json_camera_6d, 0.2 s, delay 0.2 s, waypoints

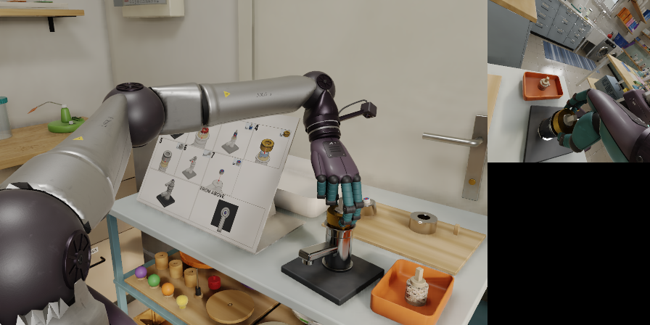R 180 92 765, 2 95 33, 19 32 -93, 43, tips 14 17 124, 24 75 126, 6 75 126, -10 43 56, -22 41 51. Base. Camera 462, -1 -95 -32
{"arm": {"position": [0.180, 0.092, 0.765], "rotation": [0.981, -0.085, 0.172, 0.190, 0.316, -0.930], "gripper": 0.043, "thumb": [0.014, 0.017, 0.124], "index": [0.024, 0.075, 0.126], "middle": [0.006, 0.075, 0.126], "ring": [-0.010, 0.043, 0.056], "little": [-0.022, 0.041, 0.051]}, "base": [0.000, 0.000, 0.000]}

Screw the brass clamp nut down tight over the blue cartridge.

{"arm": {"position": [0.178, 0.092, 0.765], "rotation": [0.991, -0.056, 0.118, 0.130, 0.314, -0.941], "gripper": 0.029, "thumb": [0.018, 0.034, 0.121], "index": [0.023, 0.066, 0.124], "middle": [0.006, 0.065, 0.123], "ring": [-0.010, 0.043, 0.056], "little": [-0.021, 0.041, 0.051]}, "base": [0.000, 0.001, 0.000]}
